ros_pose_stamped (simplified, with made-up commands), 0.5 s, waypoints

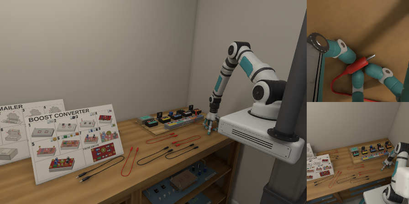R 482 -266 0, -2 0 -100, 99 12 -2, 21, tips 0 -19 133, 112 -37 130, 11 15 132, -11 15 132, -113 -36 129. Base. Camera -198 864 570, 76 -59 -28, -60 -80 4
pose: {position: {x: 0.4824, y: -0.2663, z: -0.0004}, orientation: {x: -0.664, y: -0.748, z: 0.007, w: 0.008}}
gripper: {position: 0.0211}
thumb: {thumb_x: 0.0000, thumb_y: -0.0186, thumb_z: 0.1325}
index: {index_x: 0.1123, index_y: -0.0367, index_z: 0.1297}
middle: {middle_x: 0.0110, middle_y: 0.0153, middle_z: 0.1325}
ring: {ring_x: -0.0107, ring_y: 0.0147, ring_z: 0.1324}
little: {little_x: -0.1130, little_y: -0.0364, little_z: 0.1289}
base: {forward: 0.0000, left: 0.0000, turn_left: 0.000}

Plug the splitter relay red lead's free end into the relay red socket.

pose: {position: {x: 0.4823, y: -0.2663, z: -0.0007}, orientation: {x: -0.664, y: -0.747, z: 0.007, w: 0.008}}
gripper: {position: 0.0083}
thumb: {thumb_x: 0.0000, thumb_y: -0.0132, thumb_z: 0.1327}
index: {index_x: 0.1123, index_y: -0.0366, index_z: 0.1297}
middle: {middle_x: 0.0086, middle_y: 0.0110, middle_z: 0.1326}
ring: {ring_x: -0.0082, ring_y: 0.0104, ring_z: 0.1326}
little: {little_x: -0.1131, little_y: -0.0364, little_z: 0.1288}
base: {forward: 0.0000, left: 0.0001, turn_left: 0.000}
